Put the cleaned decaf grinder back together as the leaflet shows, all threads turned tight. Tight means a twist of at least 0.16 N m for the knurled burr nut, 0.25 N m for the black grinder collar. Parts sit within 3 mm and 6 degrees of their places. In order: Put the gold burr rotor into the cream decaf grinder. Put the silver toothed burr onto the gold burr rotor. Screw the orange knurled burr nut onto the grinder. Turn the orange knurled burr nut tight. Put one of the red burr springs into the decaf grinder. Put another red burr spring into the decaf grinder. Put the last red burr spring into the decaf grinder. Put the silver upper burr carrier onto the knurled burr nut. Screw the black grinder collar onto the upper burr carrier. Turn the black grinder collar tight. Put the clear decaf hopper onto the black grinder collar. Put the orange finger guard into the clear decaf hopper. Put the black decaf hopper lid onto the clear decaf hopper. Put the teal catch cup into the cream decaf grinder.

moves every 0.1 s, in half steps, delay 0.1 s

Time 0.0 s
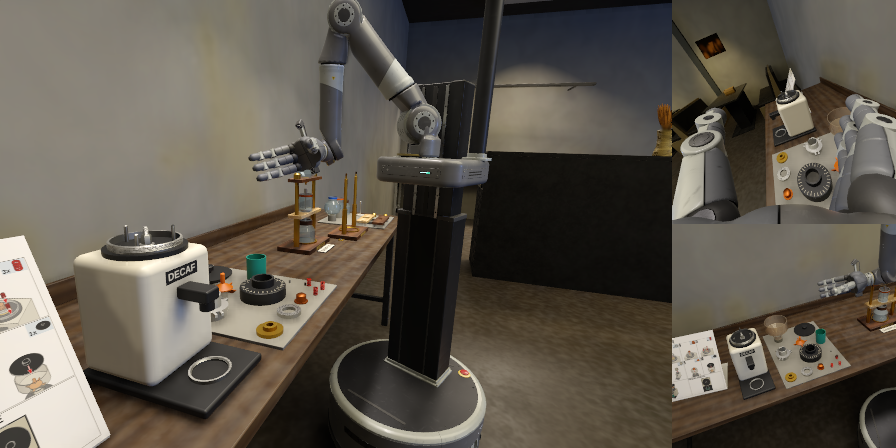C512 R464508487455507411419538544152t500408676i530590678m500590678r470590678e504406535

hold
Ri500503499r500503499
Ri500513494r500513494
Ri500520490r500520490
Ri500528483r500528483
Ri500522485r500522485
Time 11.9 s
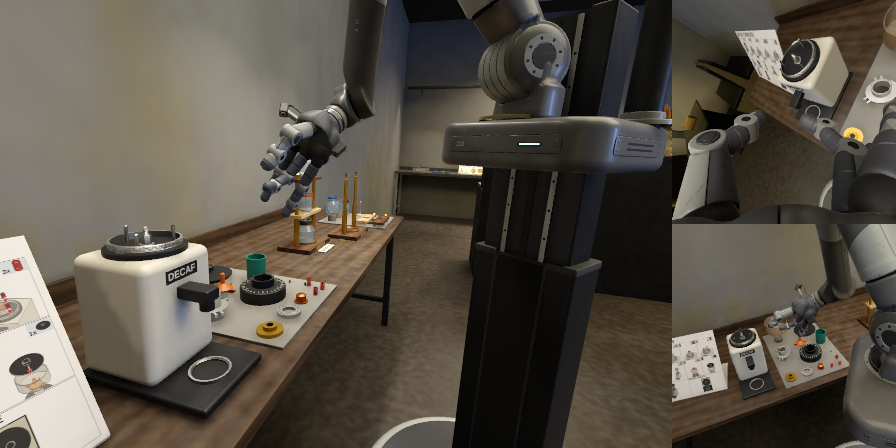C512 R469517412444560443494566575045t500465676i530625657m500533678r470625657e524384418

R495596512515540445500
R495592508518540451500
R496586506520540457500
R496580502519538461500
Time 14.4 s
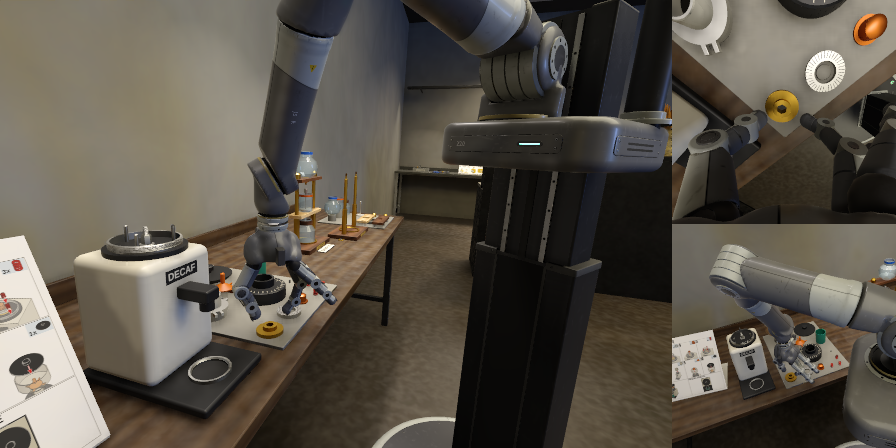C512 R467586417497600507591500542045t500465676i530625657m500533678r470625657e504436367

R498530502
R500520502
R500510500
R500504500
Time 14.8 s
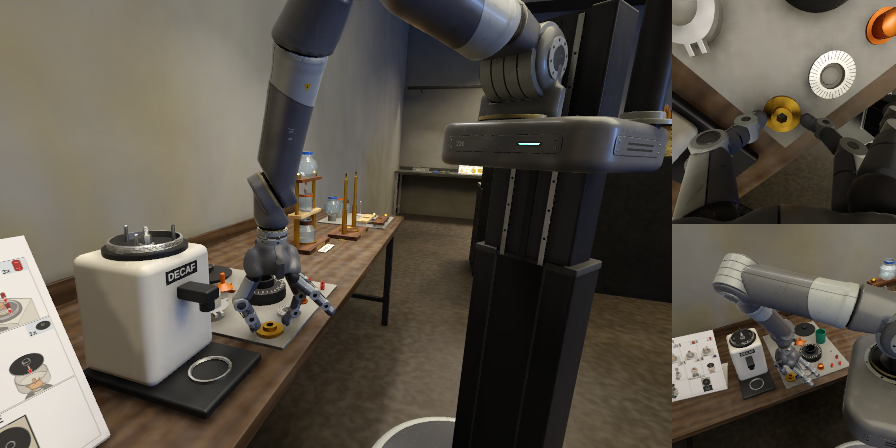C512 R467592418497600506591500542045t500465676i530625657m500533678r470625657e502441368

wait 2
Rt500505500m500496500
Rt500512500m500488500
Rt500506499i500498502m500491498r500498502
Rt500514496i500493506m500479493r500493506
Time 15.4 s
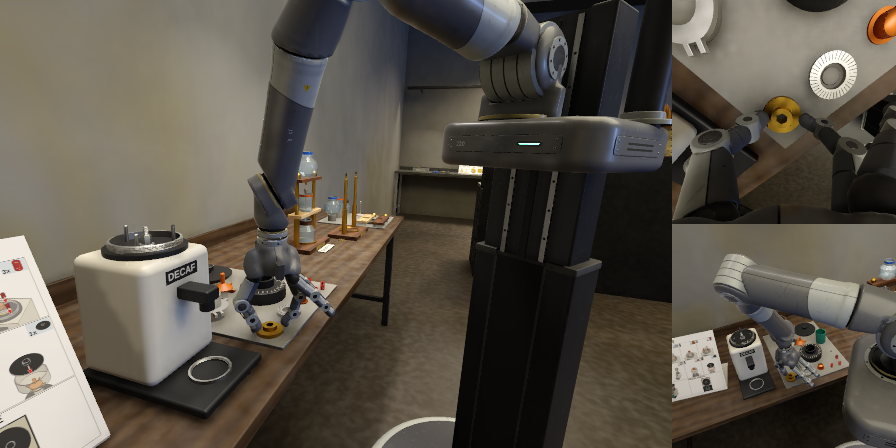C512 R467592418497600506591500542037t500469676i530625657m500529678r470625657e502442368

Rt500521492i500493506m500468486r500493506
Rt500523491i500492506m500466485r500492506
Ri500492506r500492506
Ri500492506r500492506
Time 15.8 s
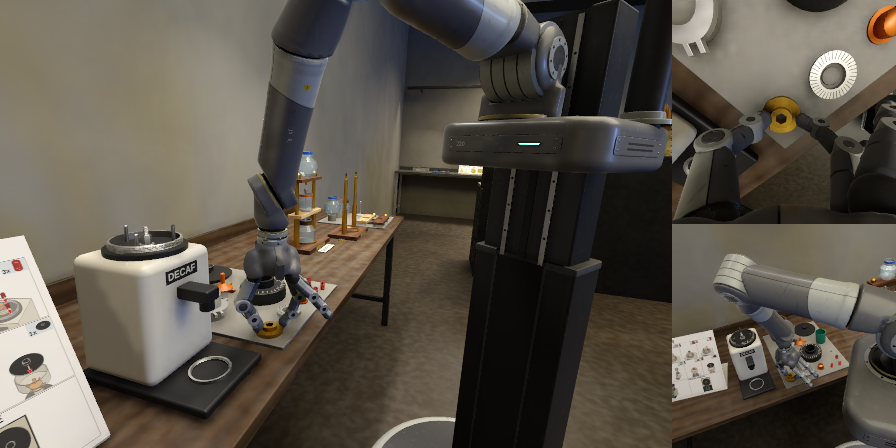C512 R467592418497600506591500542032t500471676i530618663m500526678r470618663e502442368

Ri500492505r500492505
Ri500492505r500492505
Ri500492505r500492505
R502496498500498500500i500492505r500492505
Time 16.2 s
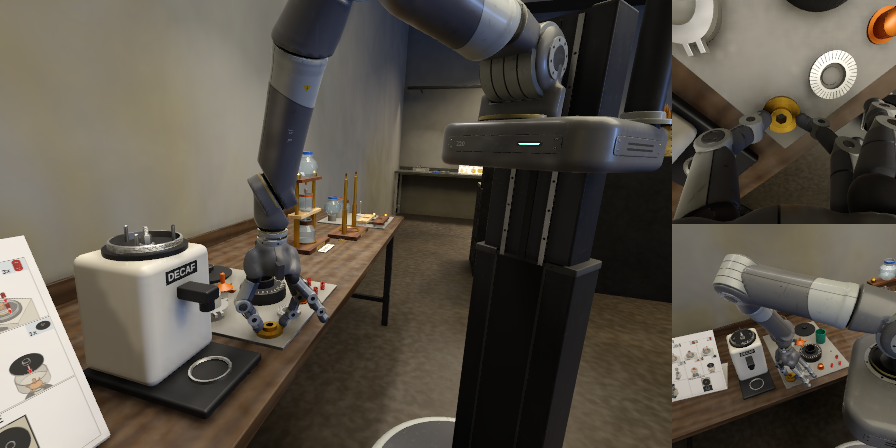C512 R467592418497600507591500542032t500471676i530608670m500526678r470608670e502442368

R511476491500488500500i500492504r500492504
R518450479500474500500
R513424469500460500500
R499408462500448500500i500496502r500496502
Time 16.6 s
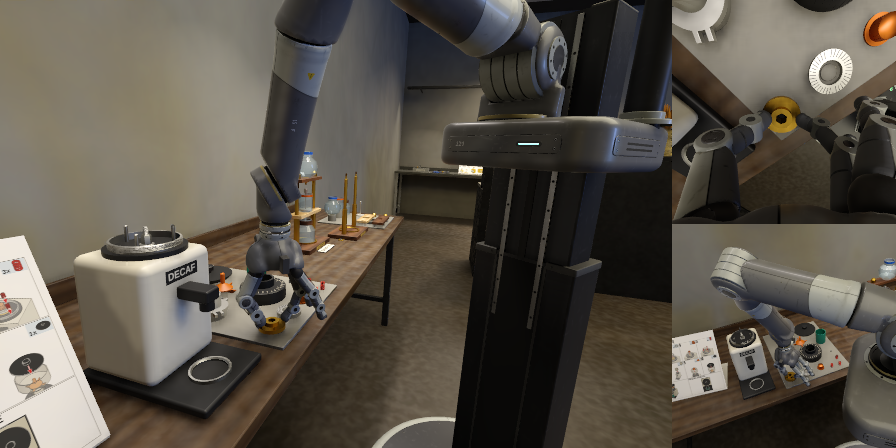C512 R469587416496600506586500551032t500471676i530598675m500527678r470598675e504436367

R485402461500442500500
R479402464500440500500
R473402466500440498500
R469404465500442498500
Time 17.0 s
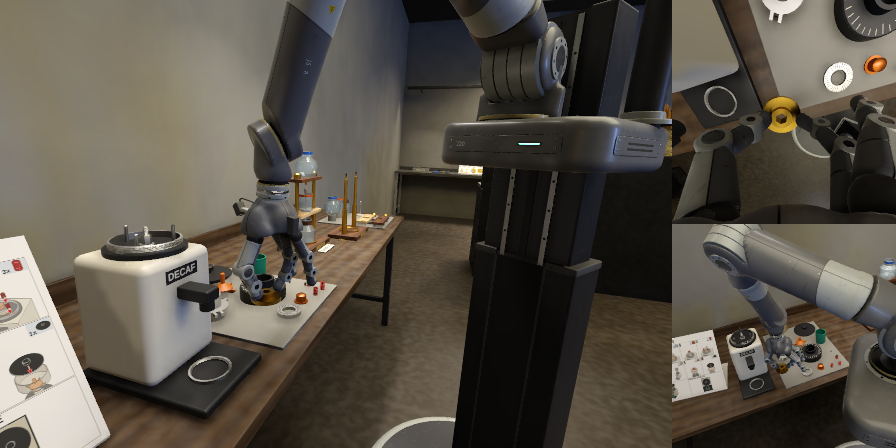C512 R467566407494600504557500582032t500471676i530595676m500527678r470595676e514416367

R463406467500442500500
R459408468500442500500
R455408468500442500500
R451410468500442500500
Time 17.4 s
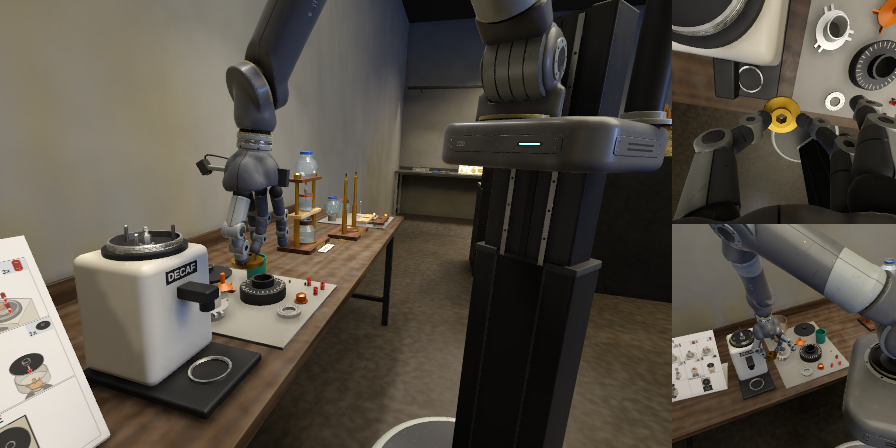C512 R459545400493600501515500599032t500471676i530594677m500527678r470594677e523402369

R446414469500442498500
R438420471500442498500
R428430472500442500500
R418442475498442500500
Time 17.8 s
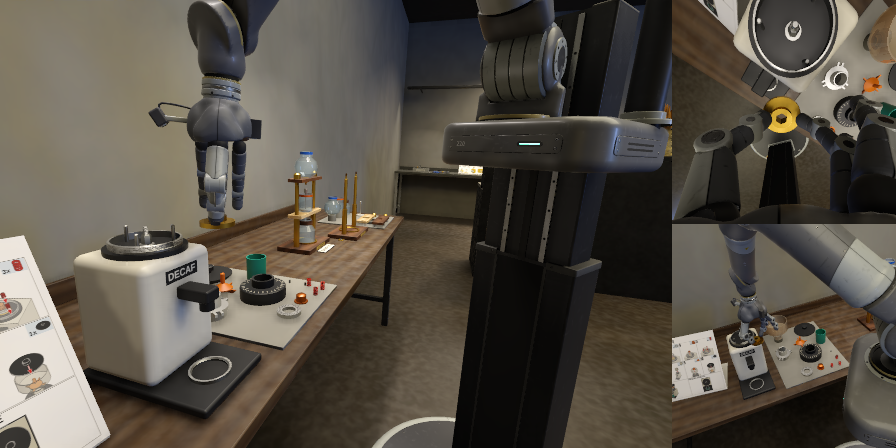C512 R447526393493600499471499596032t500471676i530594677m500527678r470594677e527395375

R409474484498444500500
R406508494500448500500
R421538503500466500500
R443550507498488502500
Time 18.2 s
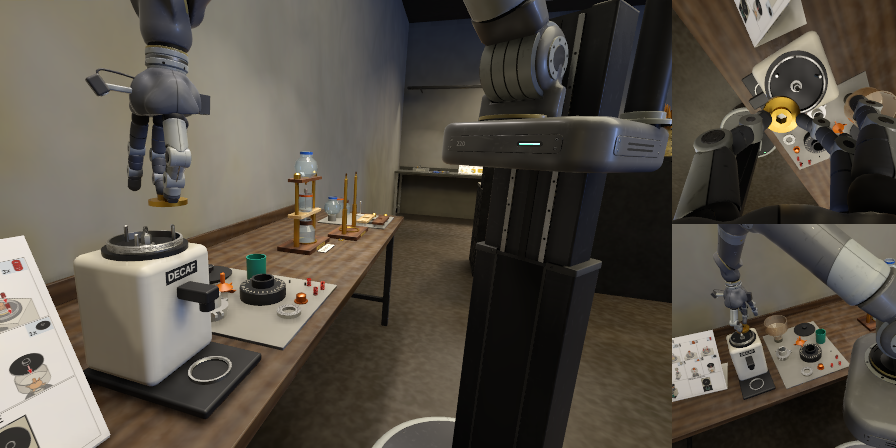C512 R428520389495600496433500574032t500471676i530594677m500527678r470594677e516401381

R471534506
hold
hold
R502500498
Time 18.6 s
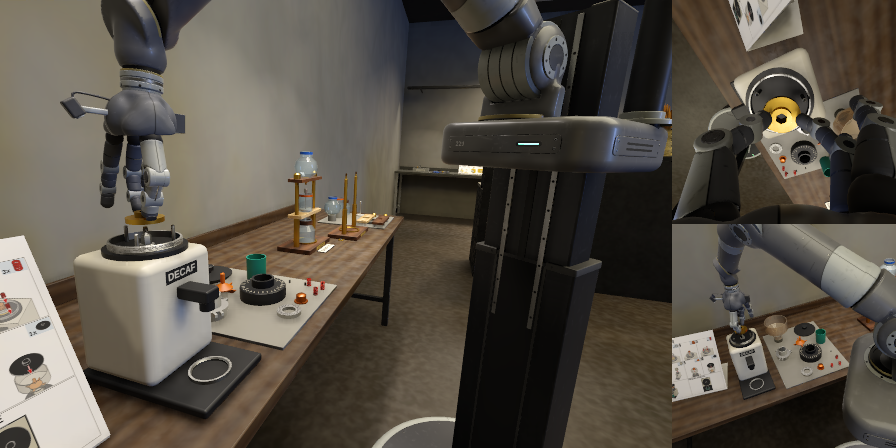C512 R420527390495600495429500570032t500471676i530594677m500527678r470594677e509409383

hold
hold
hold
hold
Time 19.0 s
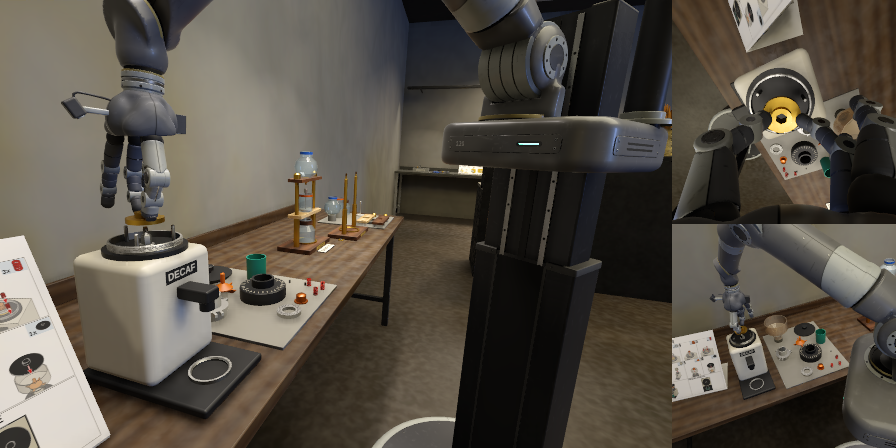C512 R420527390495600495429500571032t500471676i530594677m500527678r470594677e509409383

hold
R500504496
R501512494
R501520494
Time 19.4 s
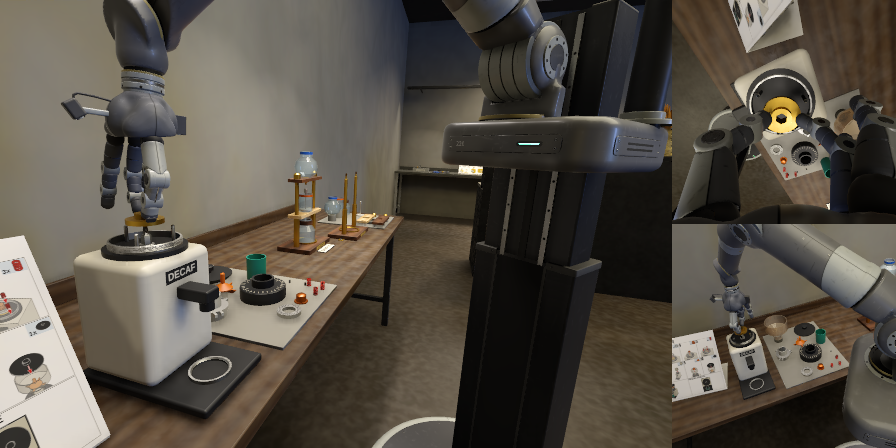C512 R420528389495600495429500571032t500471676i530594677m500527678r470594677e509409383

R500524498e495516490
R502526502e493518489
R502524500e492514495
R500520502e494510499
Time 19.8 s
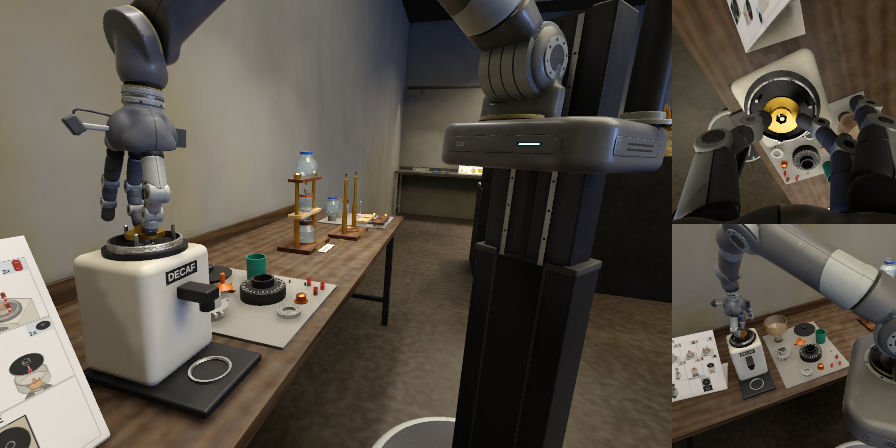C512 R420534389495600495429500571032t500471676i530594677m500527678r470594677e508413381

R500516500e494508499
R500506500e498504500
hold
hold
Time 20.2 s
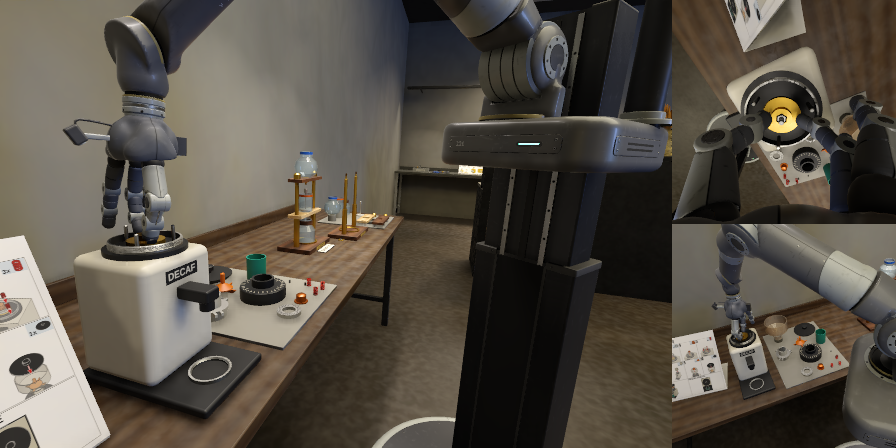C512 R420536389495600495429500571032t500471676i530594677m500527678r470594677e506414381

hold
R500500500i500501499r500501499
Rt500516494i500508496m500475490r500508496
Rt500503498i500517491m500492497r500517491
Rt500495500i500522487m500505500r500522487
Rt500493500i500519487m500507500r500519487
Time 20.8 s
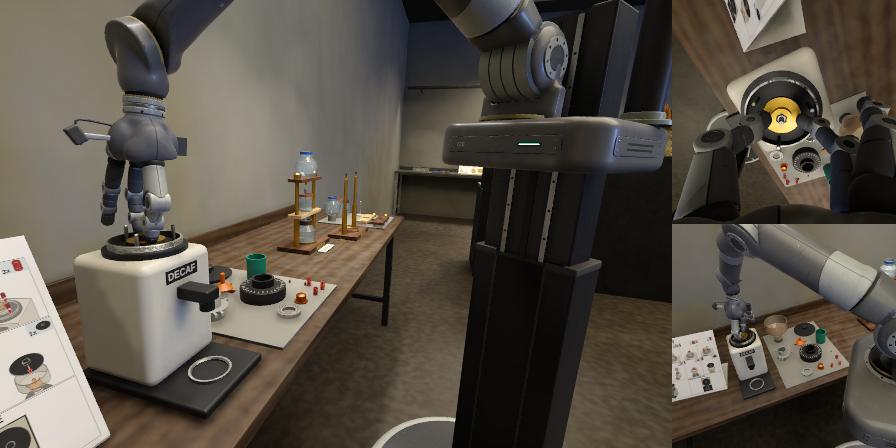C512 R420537389495600495429500571033t500471675i530606671m500527678r470606671e507414381

Rt500493500i500514489m500508500r500514489
Rt500496500i500509492m500504500r500509492
hold
R502496500502502500500
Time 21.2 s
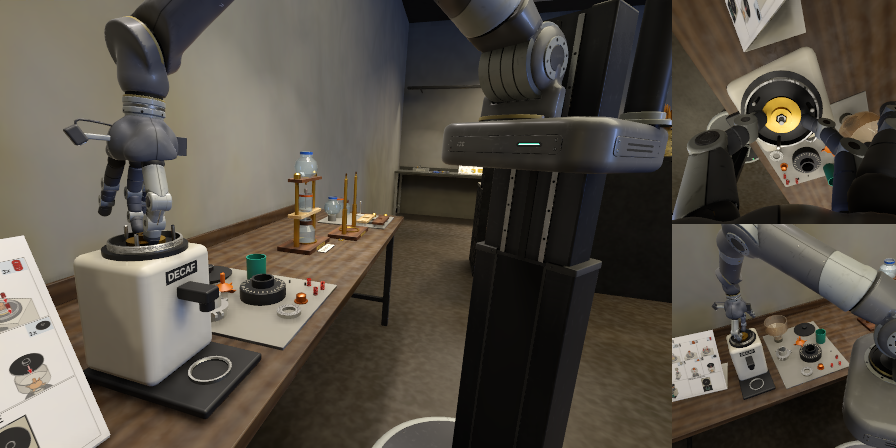C512 R420536389495600495429500571046t500464675i530623658m500533678r470623658e507414381

R508474505502504500500
R517456511502508502500
R543464534503522508500
R570488552505534512500
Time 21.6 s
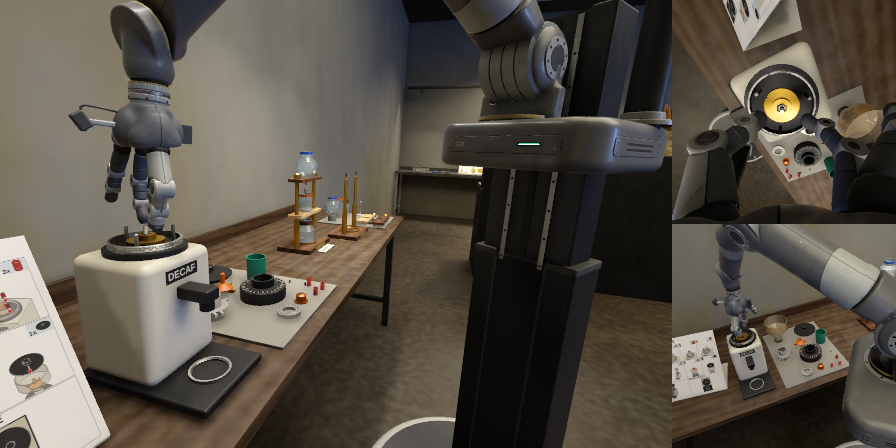C512 R423530391492600497433497574046t500464675i530624657m500533678r470624657e510410380

R581506561505538514500
R581514563505540514500
R579520563503540514500
R579526561503540516500
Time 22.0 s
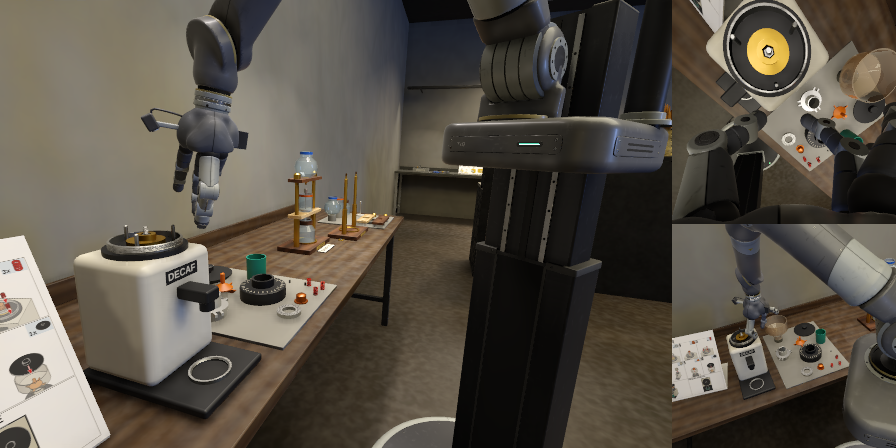C512 R440532405481598504459489591046t500464675i530624657m500533678r470624657e521398379

R577534559500538518500
R572536554501536516500
R551526540501526510500
R526516520501514506500
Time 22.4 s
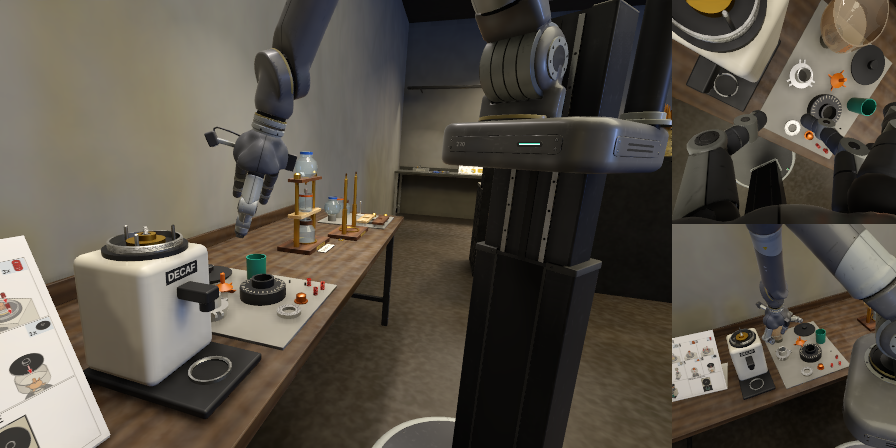C512 R456539417471595511488485598046t500464675i530624657m500533678r470624657e525391386

R515512511500508504500
R515512511500508504500
R515512513500508504500
R517514513500508502500
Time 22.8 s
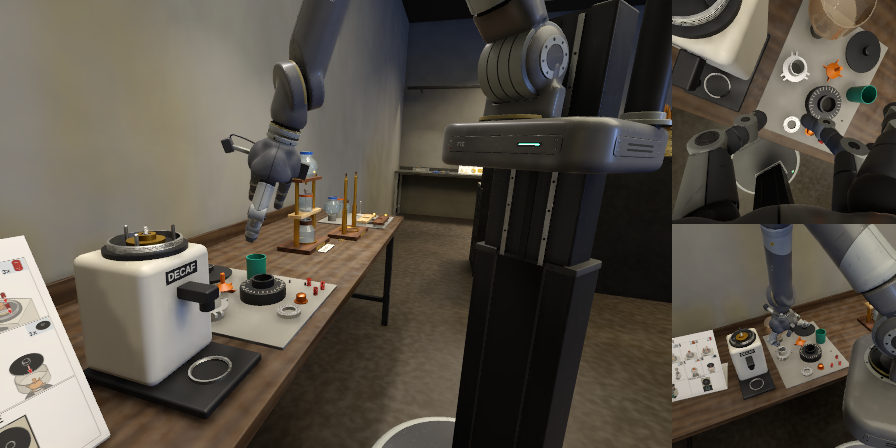C512 R460541420468594513495485599046t500464675i530624657m500533678r470624657e524388396

R515510511500508504500e489492585
R515508511500508504500e491494588
R515508513498508506500e494500570
R521518516497510508500e487510561
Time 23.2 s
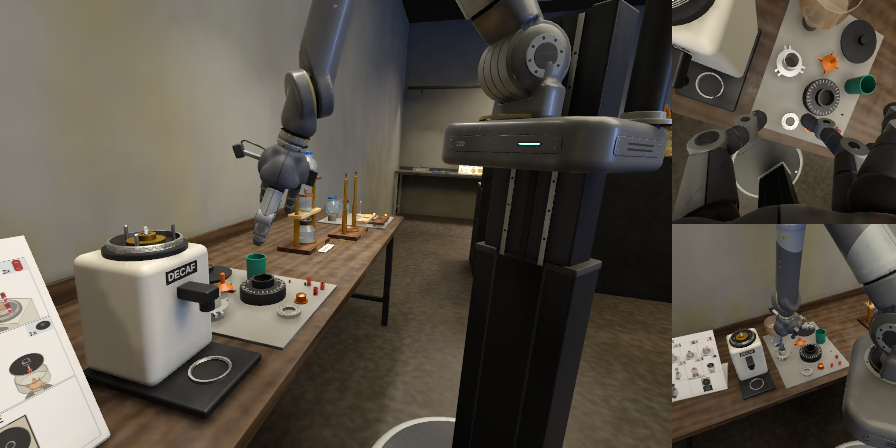C512 R463544423467593515502485599046t500464675i530624657m500533678r470624657e521387412

R530532523497518510500
R536540529497522514500
R541552534495526516500
R543568532494530520500
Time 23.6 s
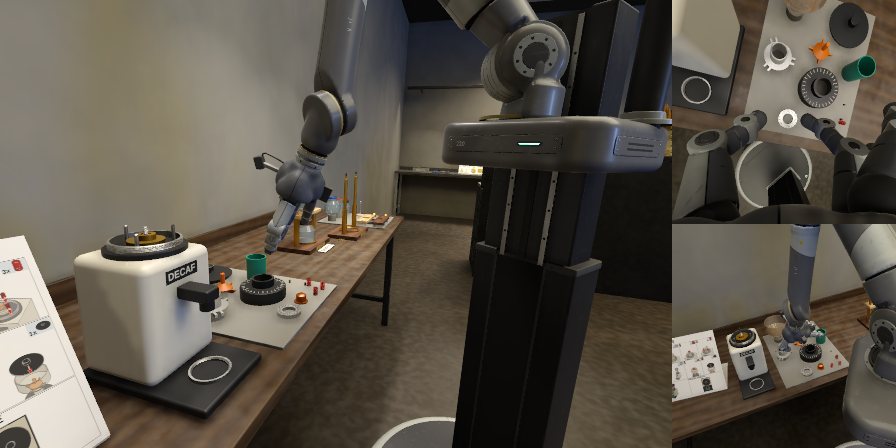C512 R470551429461590519517487598046t500464675i530624657m500533678r470624657e517391427

R542582530494534524500e430602568
R534590525492534525500e423616532
R527590516492528521500e428618500
R517584509497516512500e444606495
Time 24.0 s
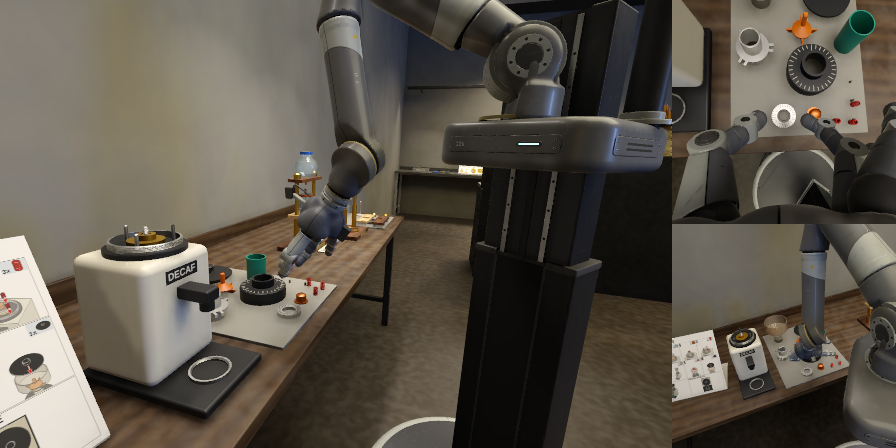C512 R478569435452584524542498591046t500464675i530624657m500533678r470624657e503412440

R509566507e464580501
R504534504e484540501
R502508502500500500500e496510500
Re500500498
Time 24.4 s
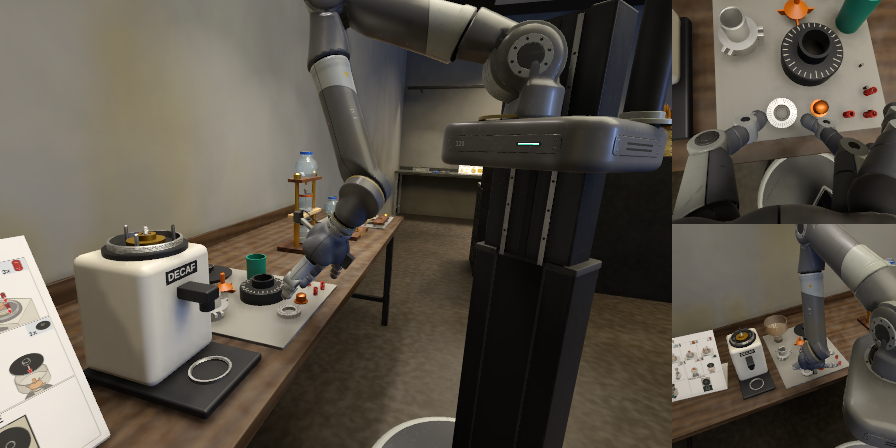C512 R480581436450583526546500589046t500464675i530624657m500533678r470624657e494429440

hold
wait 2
R500500500
hold
hold
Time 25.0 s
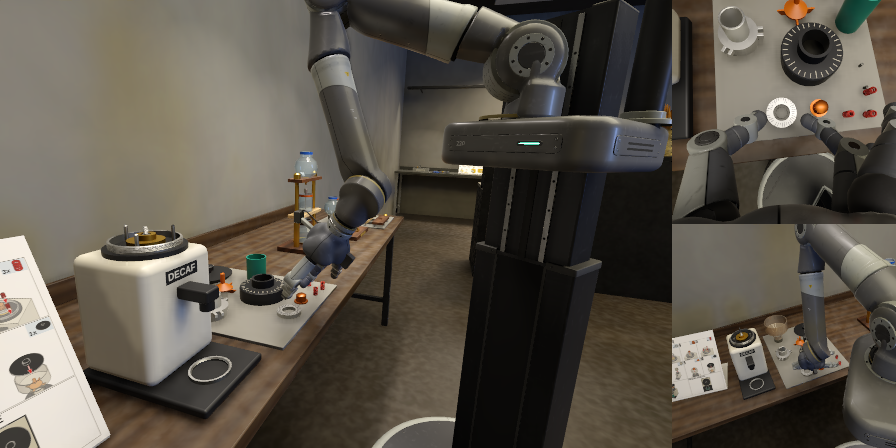C512 R480580436450583526546500589046t500464675i530624657m500533678r470624657e494429440

R494518503
R487534507
R485540507
R490538505
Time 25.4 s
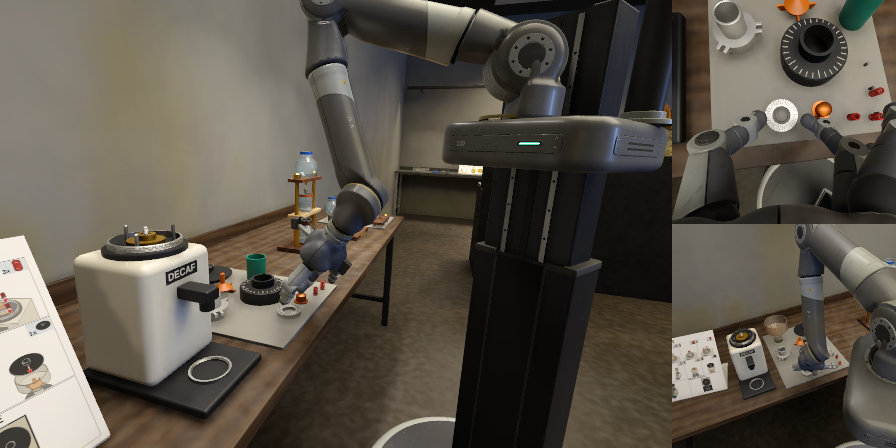C512 R478585437450583526546500589046t500464675i530624657m500533678r470624657e493432440

R496532502
R498524500
hold
R500502500
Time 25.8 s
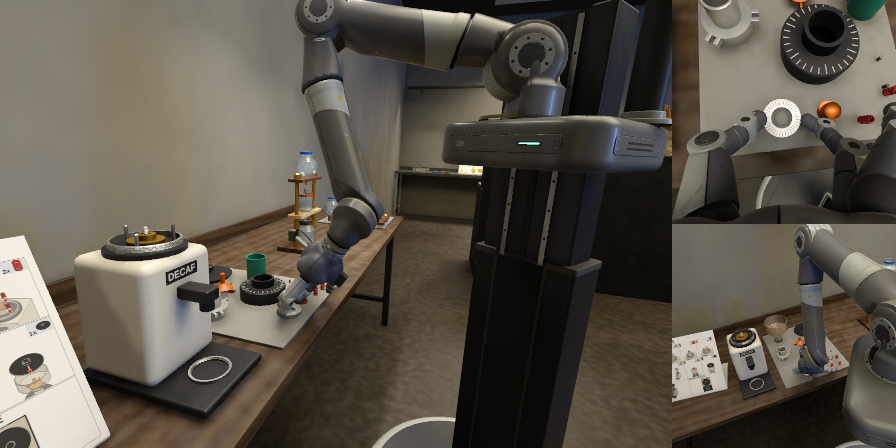C512 R477592437450583526546500589046t500464675i530624657m500533678r470624657e491440441

hold
R500500500
Rt500503500m500496500
Rt500511500m500488500
hold
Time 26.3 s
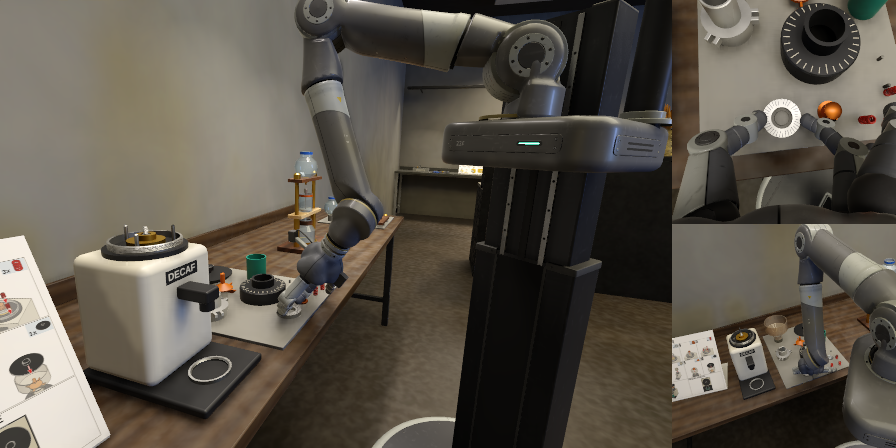C512 R477592437450583526546500589043t500465675i530624657m500532678r470624657e491440441

Rt500501500m500497499
Rt500507497i500497503m500488495r500497503
Rt500515494i500495504m500475489r500495504
Rt500522492i500493506m500467486r500493506
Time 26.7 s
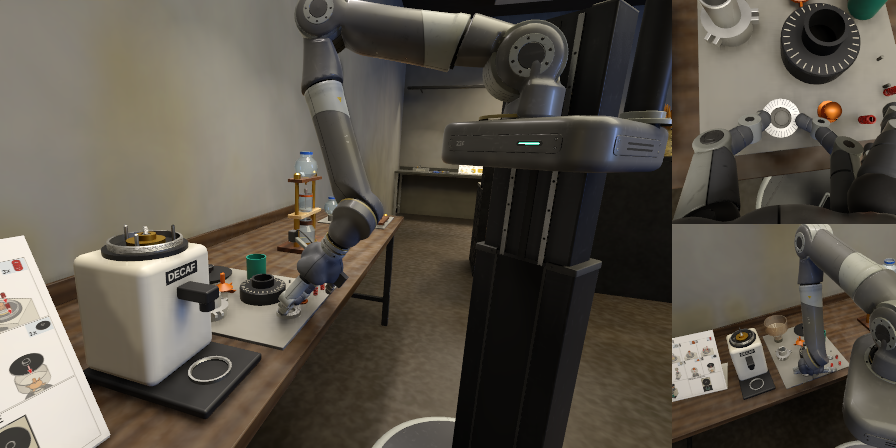C512 R477592437450583526546500589033t500470676i530623658m500526678r470623658e491440441

Ri500492506r500492506
Ri500492506r500492506
Ri500492506r500492506
Ri500492505r500492505
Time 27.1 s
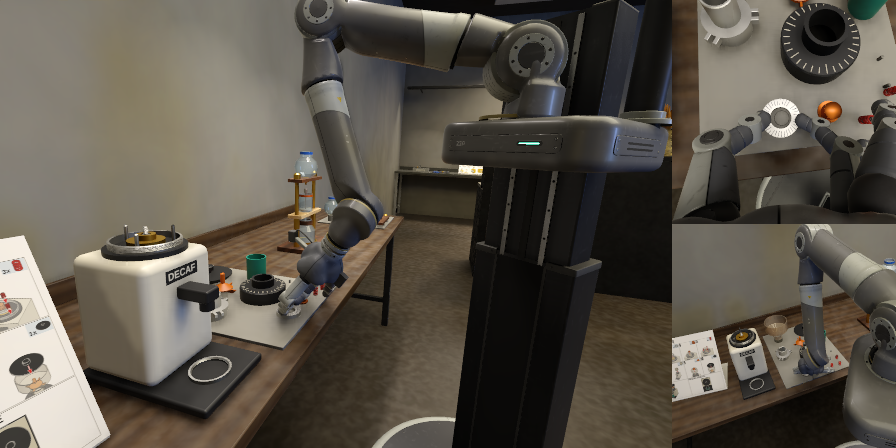C512 R477592437450583526546500589033t500470675i530614665m500526678r470614665e491440441

R500496498i500492505r500492505
R494472496500496500500i500492505r500492505
R487444489500488500500i500492505r500492505
R474424478500480500500i500492504r500492504
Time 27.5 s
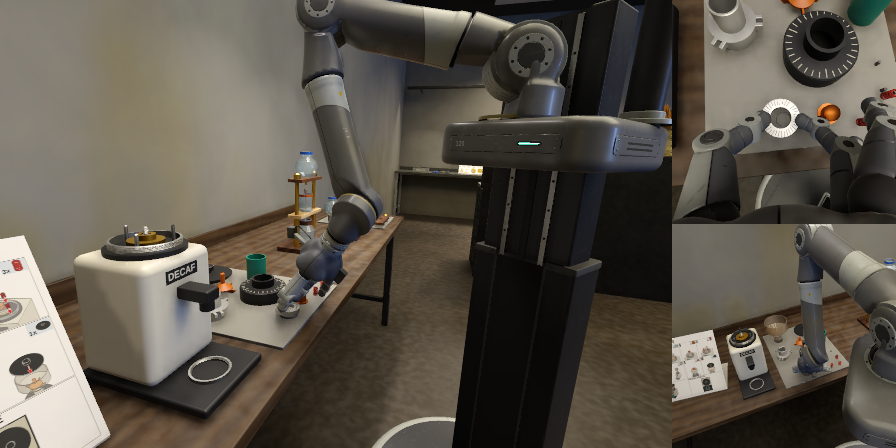C512 R476588436450583524543500590033t500470675i530605671m500526678r470605671e491437441

R463416467500472500500i500491504r500491504
R455416462500468500500
R455416462500468500500
R455414462500468500500
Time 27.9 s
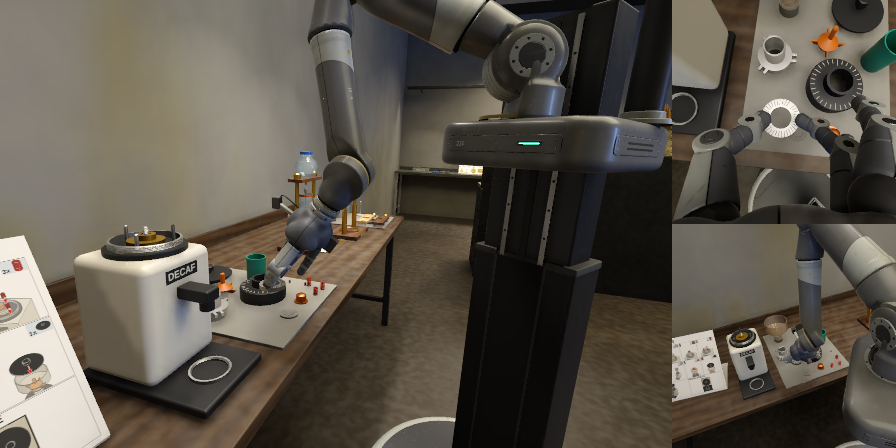C512 R467570429446583513523500597033t500470675i530595675m500526678r470595675e498417437

R455416462500466500500
R453418462500466500500
R451416462498468500500
R449418462498468500500
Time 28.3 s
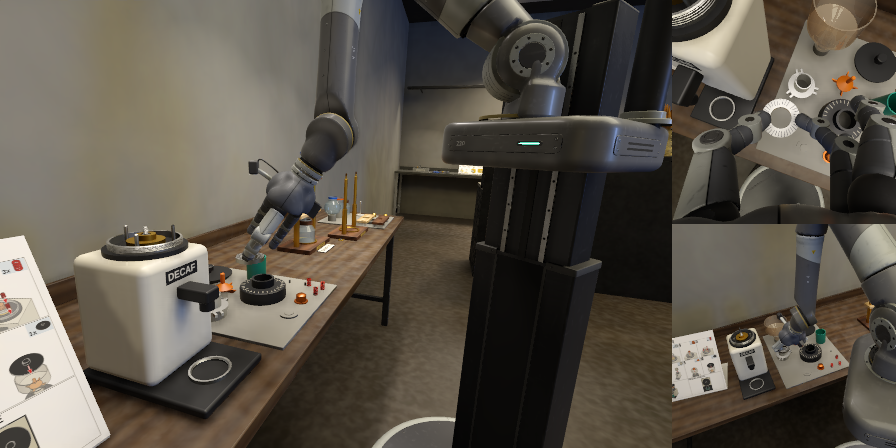C512 R457551420444583499498499600032t500470675i530595676m500526678r470595676e510399434

R449420462500468500500
R447420459500468500500
R445422457498468500500
R446424455498468502500
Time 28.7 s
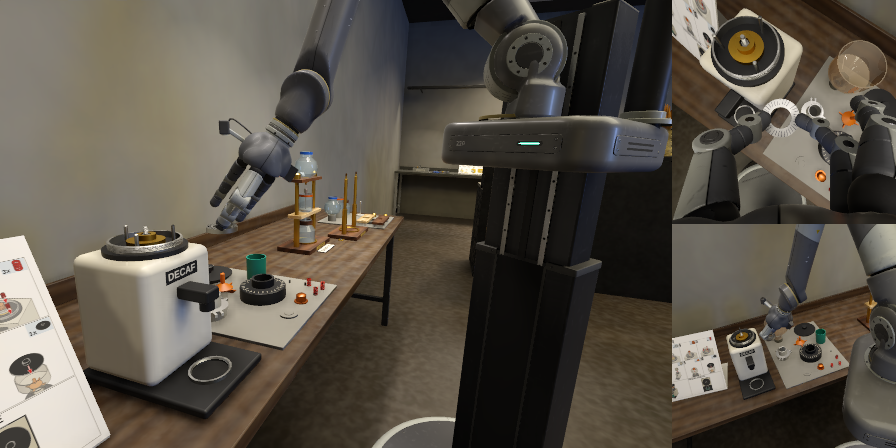C512 R446533411446583486474499597032t500470675i530595676m500526678r470595676e522387434

R442426455498466502500
R438434451500466500500
R432446448500468500500
R432482446498470500500
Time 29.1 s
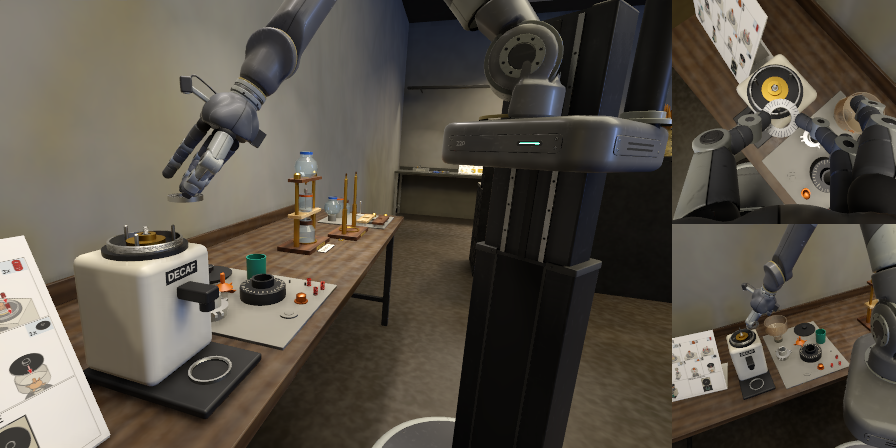C512 R433518400452583473450499587032t500470675i530595676m500526678r470595676e527385442

R438518451498472500500
R459552468498482502500
R481564484
R499544494
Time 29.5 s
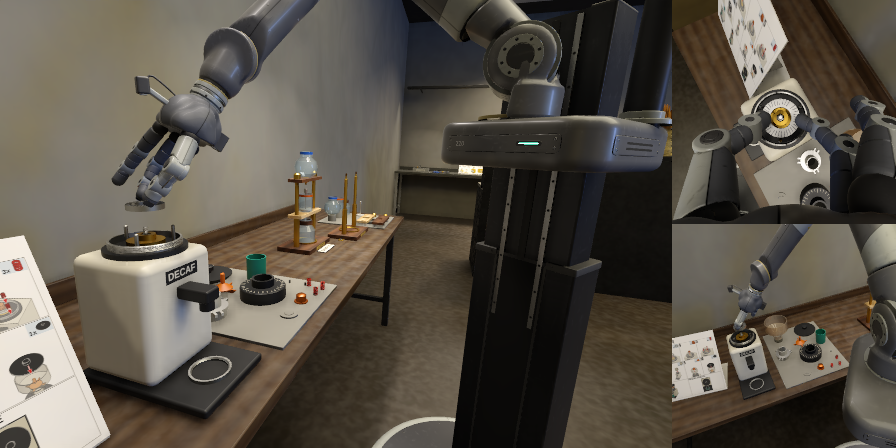C512 R422524391457583465436500577032t500470675i530595676m500526678r470595676e517397448

hold
hold
hold
hold
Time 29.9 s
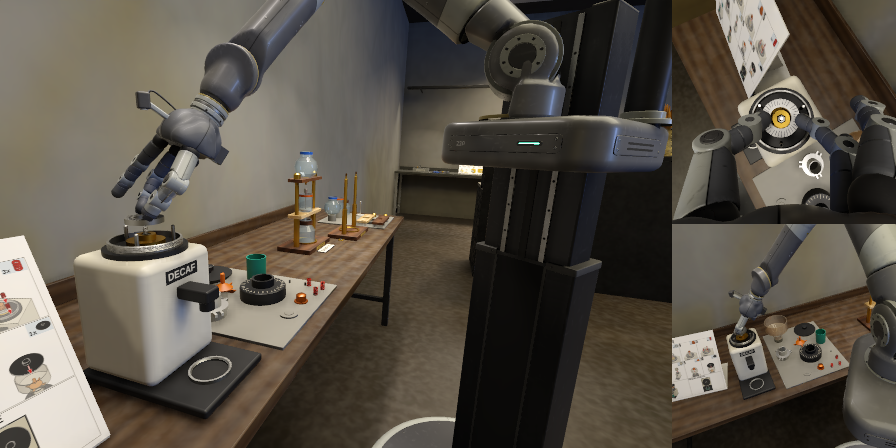C512 R422528390456583465437499577032t500470675i530595676m500526678r470595676e514400447

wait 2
R500508502500500502500
R500518502
R500526502500500502500
R500526502
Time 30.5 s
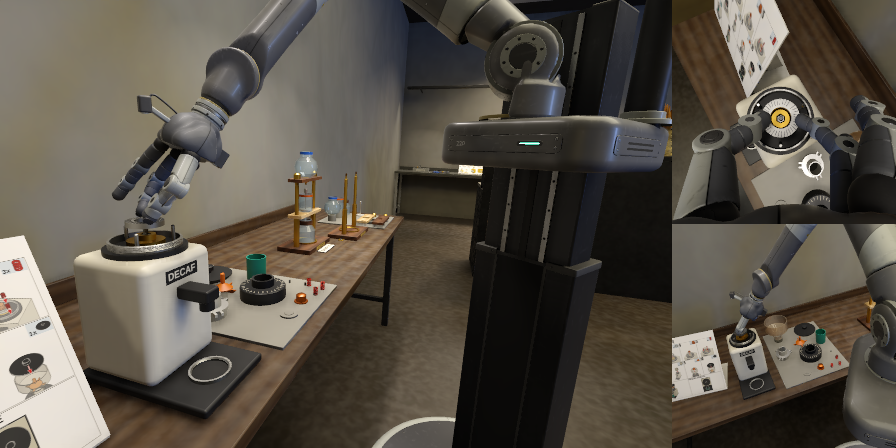C512 R422530391456583465437499577032t500470675i530595676m500526678r470595676e513401448

R500524500
R500518498
hold
hold
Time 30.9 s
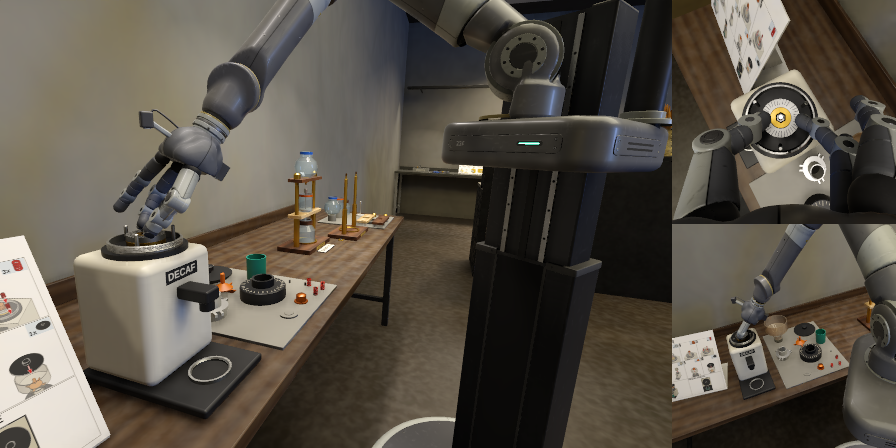C512 R422535391455582465437499577032t500470675i530595676m500526678r470595676e510404447

Rm500468486
Rt500516495i500508497m500476491r500508497
R500502500t500505498i500516491m500493497r500516491
Rt500497500i500522487m500504500r500522487
Rt500496500m500506500
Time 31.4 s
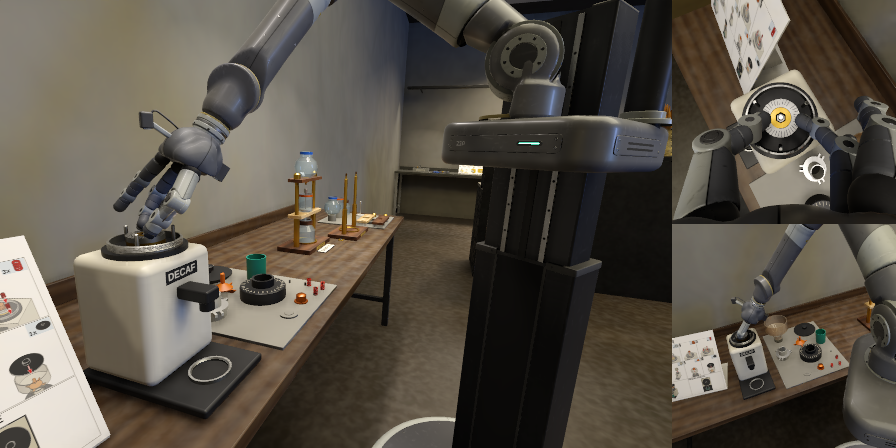C512 R422535391455582465437499577033t500470675i530602673m500526678r470602673e510404448

Rt500495501i500513490m500507501r500513490
Ri500509493m500504501r500509493
Rt500496501
R500496500
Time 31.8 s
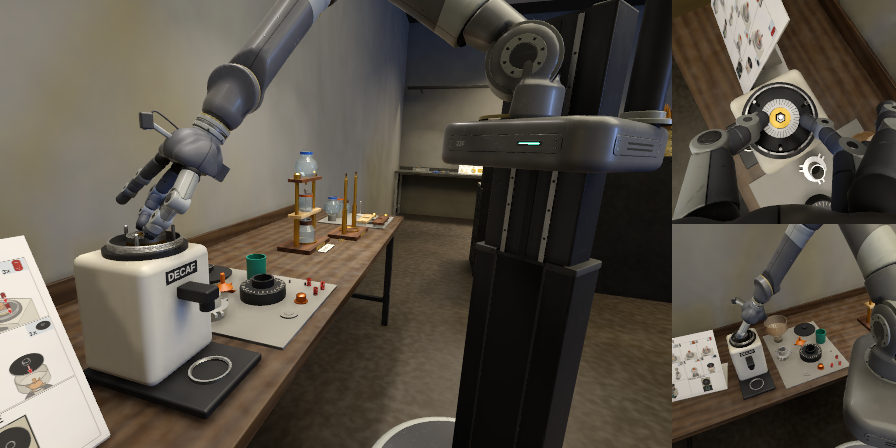C512 R422535391455582465437499577042t500467676i530621660m500532678r470621660e510404447

R504472502504496500500
R509450511510488503500
R531460535522468506500t500501500
R555490561534450507500
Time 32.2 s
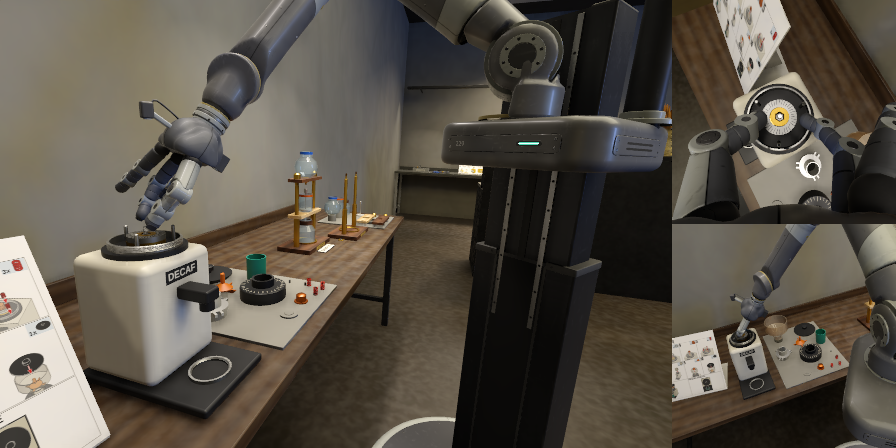C512 R423529392456583466434495575044t500465676i530625657m500532678r470625657e513400447

R562512573538442507500
R564524574536438505500e530500549
R562532569534438505500e526508552
R562536569534438503500e520508544
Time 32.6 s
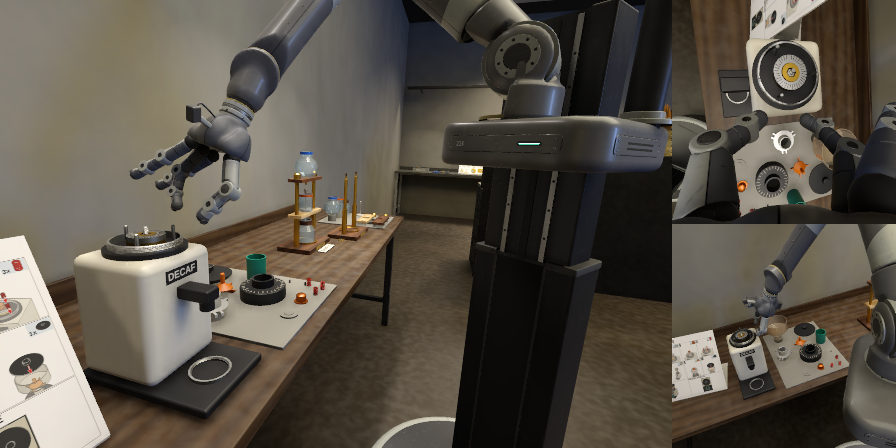C512 R436530406464589472410476537043t500465676i530625657m500532678r470625657e521397456

R560538569532438501500
R559542567530436501500
R559546565528436498500
R557546565528436498500
